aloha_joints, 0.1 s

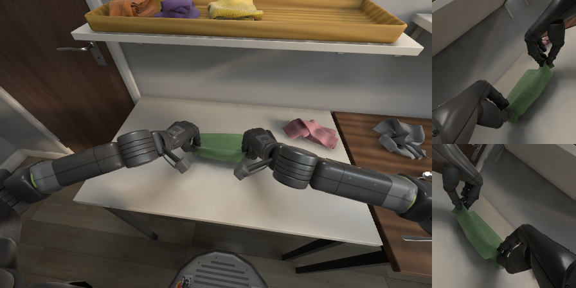R joints 66 38 -78 127 18 -72 66, 460 -35 82, 28 13 -95, 87 38 31, 2, tips 16 35 125, 23 52 126, 4 52 126, -12 49 122, -28 49 109. L joints 50 56 -59 131 26 -59 51, 461 136 82, 29 -13 -95, -87 39 -31, 0, tips 21 -36 125, 22 -52 126, 6 -50 127, -13 -47 122, -28 -49 109. Torso joints 234. Base. Head 8 46. Camera 118 12 536, 62 10 -78, 14 -99 -1
[0.876, 0.969, -1.033, 2.286, 0.456, -1.036, 0.886, 0.00, 0.021, -0.036, 0.125, 0.022, -0.052, 0.126, 0.006, -0.050, 0.127, -0.013, -0.047, 0.122, -0.028, -0.049, 0.109, 1.150, 0.669, -1.363, 2.220, 0.316, -1.254, 1.155, 0.02, 0.016, 0.035, 0.125, 0.023, 0.052, 0.126, 0.004, 0.052, 0.126, -0.012, 0.049, 0.122, -0.028, 0.049, 0.109, 0.234, 0.000, 0.000, 0.000, 0.141, 0.802]

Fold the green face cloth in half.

[0.874, 0.972, -1.031, 2.292, 0.454, -1.037, 0.888, 0.00, 0.019, -0.067, 0.111, 0.019, -0.033, 0.118, 0.005, -0.038, 0.120, -0.013, -0.047, 0.122, -0.028, -0.050, 0.109, 1.150, 0.669, -1.363, 2.226, 0.313, -1.261, 1.157, 0.00, 0.019, 0.066, 0.111, 0.019, 0.032, 0.117, 0.005, 0.041, 0.121, -0.012, 0.048, 0.121, -0.028, 0.049, 0.109, 0.234, -0.005, 0.000, 0.000, 0.143, 0.802]
